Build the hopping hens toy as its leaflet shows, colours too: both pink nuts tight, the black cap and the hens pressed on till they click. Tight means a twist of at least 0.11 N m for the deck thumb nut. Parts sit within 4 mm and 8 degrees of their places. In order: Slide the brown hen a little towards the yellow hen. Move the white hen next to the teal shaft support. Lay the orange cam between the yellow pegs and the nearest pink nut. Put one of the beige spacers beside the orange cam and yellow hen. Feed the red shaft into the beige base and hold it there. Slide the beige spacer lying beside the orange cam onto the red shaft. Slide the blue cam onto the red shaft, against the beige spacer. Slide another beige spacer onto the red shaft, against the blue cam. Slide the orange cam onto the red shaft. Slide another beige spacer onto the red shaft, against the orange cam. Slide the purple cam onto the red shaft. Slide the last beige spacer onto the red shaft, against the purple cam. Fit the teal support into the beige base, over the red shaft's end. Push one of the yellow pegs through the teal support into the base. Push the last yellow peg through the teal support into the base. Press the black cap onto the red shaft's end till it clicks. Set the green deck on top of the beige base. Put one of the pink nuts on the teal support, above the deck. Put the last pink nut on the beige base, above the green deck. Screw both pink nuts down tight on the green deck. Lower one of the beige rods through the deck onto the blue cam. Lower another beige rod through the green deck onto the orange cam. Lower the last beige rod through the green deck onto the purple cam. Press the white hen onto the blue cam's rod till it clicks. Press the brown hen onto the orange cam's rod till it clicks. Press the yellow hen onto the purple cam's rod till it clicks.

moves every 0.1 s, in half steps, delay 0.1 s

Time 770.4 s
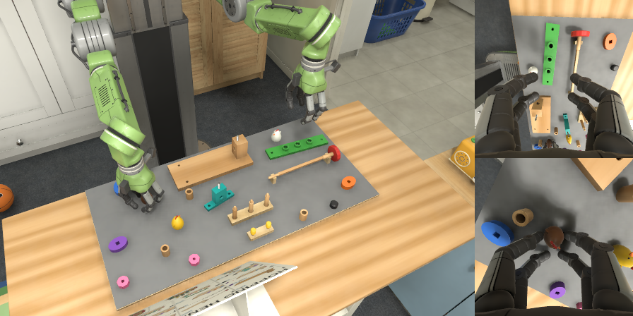C549 R442710394500600500593500463031t518477647i518524647m482513647r482487647e412629464 L551671446500600500544500410050t518533647i518467647m482467647r482533647e508624509

Rm500495500r500505500
Rm500495500r500505500
Rm500495500r500505500
Rt500503499i500496499m500497499r500503499
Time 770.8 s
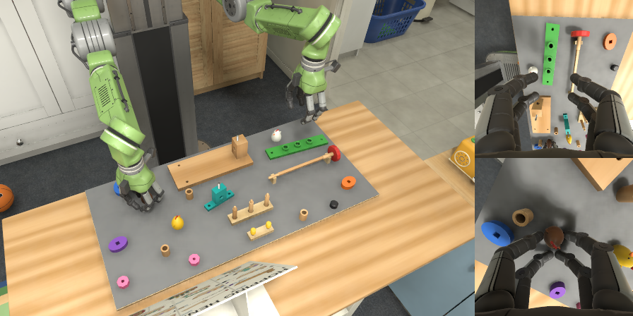C549 R442710394500600500593500463031t518477647i518524647m482508647r482492647e412629464 L551671446500600500544500410050t518533647i518467647m482467647r482533647e508624509

Rt500508498i500490497m500493496r500507496
Rt500502500i500495500m500497500r500503500
Rt500503499i500496499m500495498r500505498
Rt500506498i500491497m500490496r500510496
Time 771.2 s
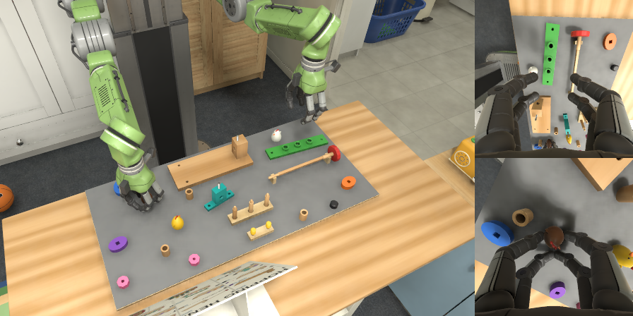C549 R442710394500600500593500463028t518478647i518523647m482507647r482493647e412629464 L551671446500600500544500410050t518533647i518467647m482467647r482533647e508624509

Rt500508497i500489496m500488494r500512494
hold
Rt500508497
hold
hold
